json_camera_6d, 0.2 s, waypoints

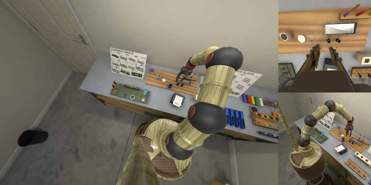R 436 -142 999, -2 39 92, 96 26 -9, 37. Base. Camera 1016, 0 -39 -92
{"arm": {"position": [0.436, -0.142, 0.999], "rotation": [0.271, -0.883, 0.382, 0.962, 0.255, -0.093], "gripper": 0.037}, "base": [0.000, 0.000, 0.000]}

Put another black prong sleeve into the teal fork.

{"arm": {"position": [0.461, -0.132, 1.032], "rotation": [0.271, -0.886, 0.376, 0.962, 0.252, -0.100], "gripper": 0.038}, "base": [0.000, 0.000, 0.000]}
